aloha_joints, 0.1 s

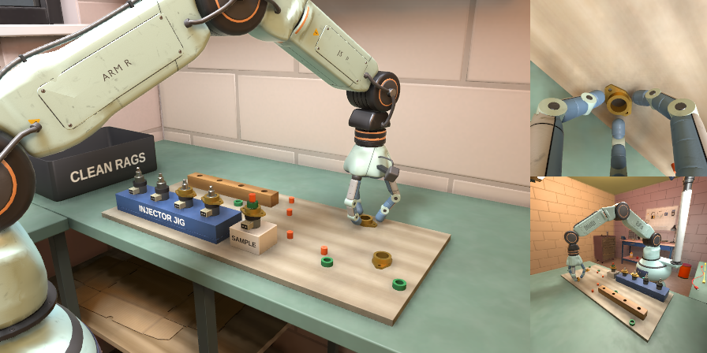R joints 3 46 68 1 57 -131, 608 -37 32, 0 0 -100, -60 80 0, 40, tips 0 -28 146, 24 14 146, -24 14 146. Torso joints 268. Base. Camera -40 -561 398, 57 76 -33, 79 -61 -2
[0.059, 0.808, 1.192, 0.010, 1.001, -2.283, 0.28, 0.000, -0.028, 0.146, 0.024, 0.014, 0.146, -0.024, 0.014, 0.146, 0.268, 0.000, 0.000, 0.000]

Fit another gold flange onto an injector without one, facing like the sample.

[0.059, 0.808, 1.192, 0.010, 1.001, -2.283, 0.22, 0.000, -0.023, 0.146, 0.021, 0.012, 0.146, -0.020, 0.012, 0.146, 0.268, 0.000, 0.000, 0.000]
